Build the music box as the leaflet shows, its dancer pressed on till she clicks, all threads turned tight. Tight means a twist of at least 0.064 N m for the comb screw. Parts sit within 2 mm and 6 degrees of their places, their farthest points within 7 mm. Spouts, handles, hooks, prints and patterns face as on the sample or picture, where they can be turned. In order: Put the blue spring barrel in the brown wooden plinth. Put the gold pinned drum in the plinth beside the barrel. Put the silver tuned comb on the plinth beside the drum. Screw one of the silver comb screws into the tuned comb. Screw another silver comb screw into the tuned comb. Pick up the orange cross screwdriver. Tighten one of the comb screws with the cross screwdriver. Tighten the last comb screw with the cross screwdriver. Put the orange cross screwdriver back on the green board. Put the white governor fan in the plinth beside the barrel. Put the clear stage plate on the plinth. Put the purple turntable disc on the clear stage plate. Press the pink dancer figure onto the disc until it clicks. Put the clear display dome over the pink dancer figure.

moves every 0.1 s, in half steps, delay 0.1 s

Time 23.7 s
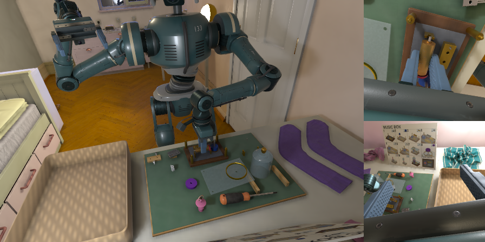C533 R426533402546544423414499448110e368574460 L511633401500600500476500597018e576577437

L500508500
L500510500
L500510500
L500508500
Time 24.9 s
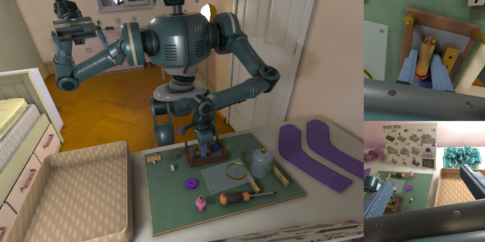C533 R426533402546544423414499448110e368574460 L511637401500600500476500597027e576579438

L500474500
L500464500500506500500
L497458501500516500500
L487462502502526501500
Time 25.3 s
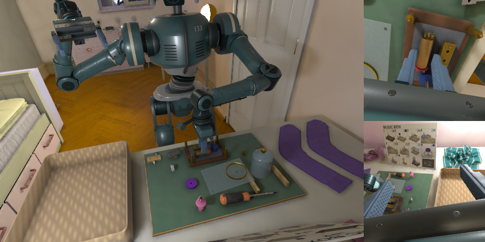C533 R426533402546544423414499448110e368574460 L511631401500600500480500598025e577577437

L477472502502534501531
L470482503500540500500
L466488505500540500500
L461490506500540500500
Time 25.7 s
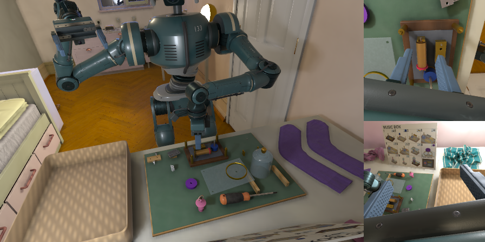C533 R426533402546544423414499448110e368574460 L506626402500600500506500600043e574573435

L457494504500540500500
L455498505500540500500
L454500507500540500500
L455502508500540500500
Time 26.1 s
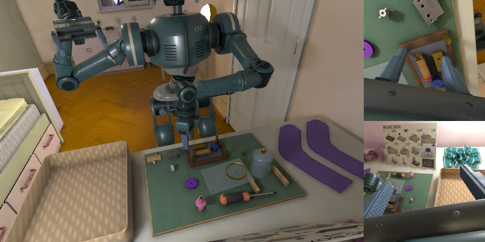C533 R426533402546544423414499448110e368574460 L497625403500600500535500594056e567571432

L459506505500538500500
L462512505499538502500
L466516505499540502500
L472520504500540500500
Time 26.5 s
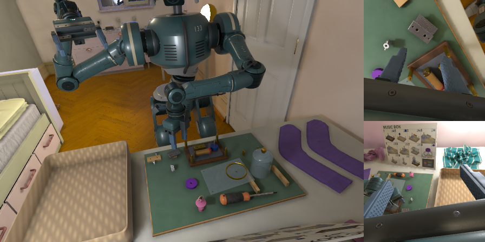C533 R426533402546544423414499448110e368574460 L488627404500600500561500579056e559570430

L476524504500540500500
L483530504500538500500
L489534503500534500500
L496530500500524500500
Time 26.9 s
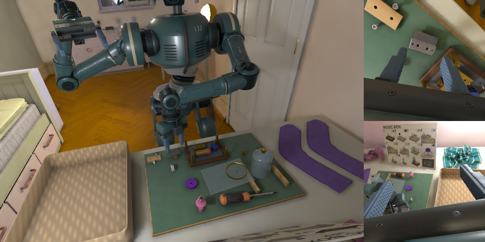C533 R426533402546544423414499448110e368574460 L484632405500600500581500558056e554571430

L498524499500512500500
L500514500
hold
hold
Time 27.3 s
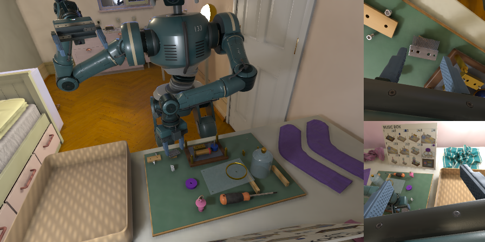C533 R426533402546544423414499448110e368574460 L483637405500600500586500551056e552573431

L500500500
L500502500
L498508499499500502500e501512506
L498514499
L498518499
L498518499
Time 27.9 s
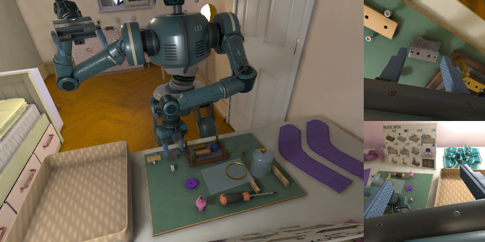C533 R426533402546544423414499448110e369574460 L483638405499600500586501551056e552574432

hold
hold
L500500500500500500487
hold
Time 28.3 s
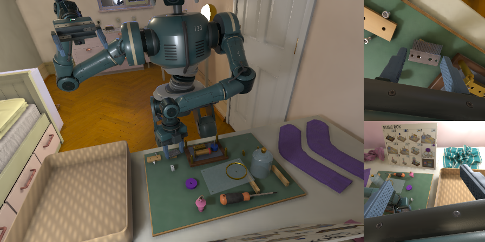C533 R426533402546544423414499448110e369574460 L483641405499600500586501551056e552576432

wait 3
L500500500500500500494
hold
hold
L500488500
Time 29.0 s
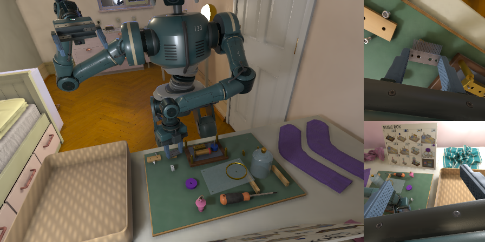C533 R426533402546544423414499448110e369574460 L483641405499600500586501551047e552576432

L500476500500498500500
L501468498500486500500
L503468499502472501500
L503470502502456501500
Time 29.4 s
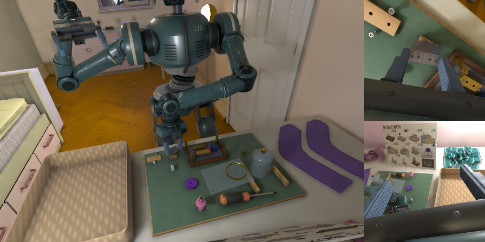C533 R426533402546544423414499448110e369574460 L483636405499600500582501557047e552574431

L506472501500444500500
L511476502500436500500
L512478503500434500500
L517480503500434500500
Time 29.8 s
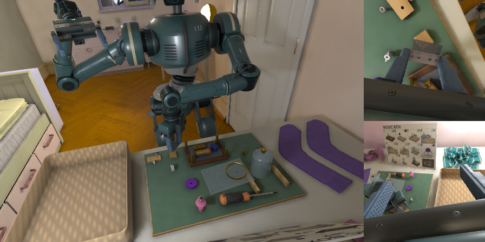C533 R426533402546544423414499448110e369574460 L485630405499600500551501586047e555573431

L517482503500434500500
L521484504500434500500
L523488505500434500500e521514508
L526490507500434500500
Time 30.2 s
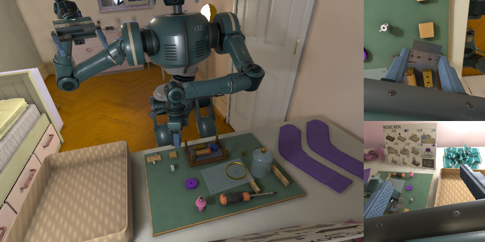C533 R426533402546544423414499448110e369574460 L489626406499600499504501600047e559573432

L528492508502434501500
L532492506500434500500
L532494506501434498500
L531496507501434498500
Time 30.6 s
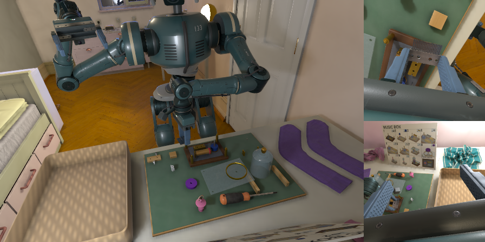C533 R426533402546544423414499448110e369574460 L495624407499600499456501590047e564576434

L531496507500434500500
L531498507500434500500
L529502506502434501500
L527502505500436500500
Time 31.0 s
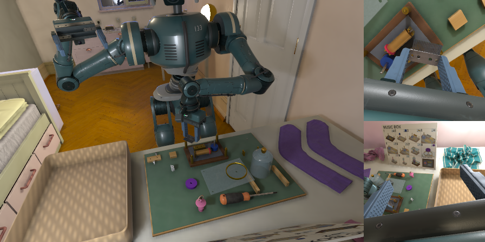C533 R426533402546544423414499448110e369574460 L502623409499600499419500558047e570579436

L526506504500436500500e524500507
L523508505500434500500
L518510504500434500500
L514514504500438500500
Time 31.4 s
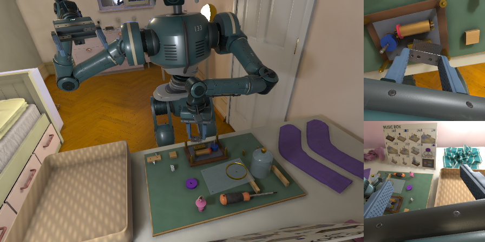C533 R426533402546544423414499448110e369574460 L507625410500600499401500513047e575581439

L510518504500446500500
L506522501501462498500
L502526501500478500500
L500526500
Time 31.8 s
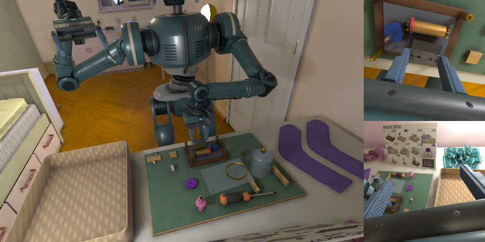C533 R426533402546544423414499448110e369574460 L509629410500600500402500478047e576585442

L500524500500498500500
L500516500
hold
hold
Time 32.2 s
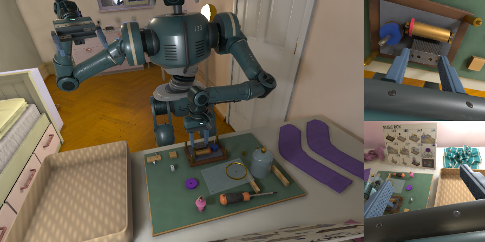C533 R426533402546544423414499448110e369574460 L509633410500600499403500476047e576587443

hold
L500500500
L500502500
L500504500
L500506500
L500508500
L500508500
